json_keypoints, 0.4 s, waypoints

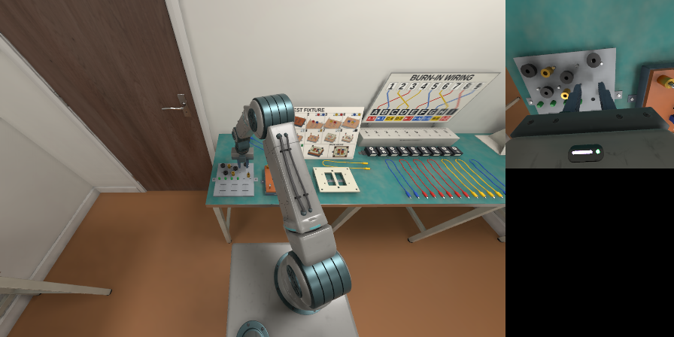R 598 193 861, 0 0 -100, -1 -100 0, 31. Base. Camera 0 149 1572, 63 -1 -78, -1 -100 0
{"arm": {"points": [597.8, 192.6, 981.2, 598.5, 218.5, 861.3, 597.8, 167.7, 861.1]}, "base": [0.0, 0.0, 0.000]}

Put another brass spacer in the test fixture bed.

{"arm": {"points": [563.5, 165.2, 960.0, 564.1, 191.1, 840.1, 563.5, 140.3, 839.9]}}
